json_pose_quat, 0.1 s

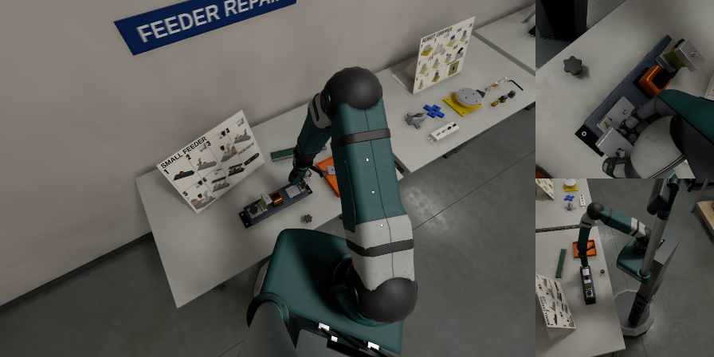R 441 173 998, 48 -38 -79, -57 55 -61, 25, tips 16 25 124, 22 64 125, 4 66 125. Base. Head 19 65. Camera -2 192 1866, 41 14 -90, 32 -95 0
{"arm": {"position": [0.441, 0.173, 0.998], "rotation": [0.151, -0.379, 0.866, -0.288], "gripper": 0.025, "thumb": [0.016, 0.025, 0.124], "index": [0.022, 0.064, 0.125], "middle": [0.004, 0.066, 0.125]}, "base": [0.000, 0.000, 0.000], "head": [0.327, 1.129]}

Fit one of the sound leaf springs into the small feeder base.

{"arm": {"position": [0.443, 0.175, 0.998], "rotation": [0.150, -0.383, 0.865, -0.287], "gripper": 0.010, "thumb": [0.018, 0.047, 0.118], "index": [0.021, 0.050, 0.120], "middle": [0.005, 0.058, 0.122]}}
